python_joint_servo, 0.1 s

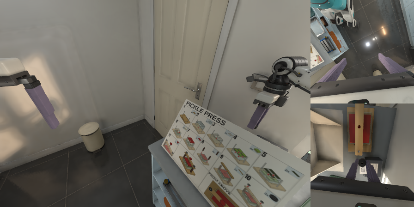R joints 94 50 -77 60 -96 105 -21, 555 -437 193, 0 0 -100, 51 -86 0, 30. L joints 147 66 -116 105 -61 111 -124, 361 357 331, 0 0 -100, -29 96 0, 128. Torso joints 394. Base. Camera 160 3 528, 86 3 -51, 3 -100 0
right.servo_j([1.632, 0.865, -1.338, 1.040, -1.681, 1.831, -0.373])
right.gripper.move(0.030)
left.servo_j([2.569, 1.154, -2.016, 1.833, -1.073, 1.934, -2.164])
left.gripper.move(0.128)
torso.move(0.394)
base.move(0.000, 0.000, 0.000)

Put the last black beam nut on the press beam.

right.servo_j([1.634, 0.863, -1.339, 1.038, -1.681, 1.832, -0.395])
right.gripper.move(0.024)
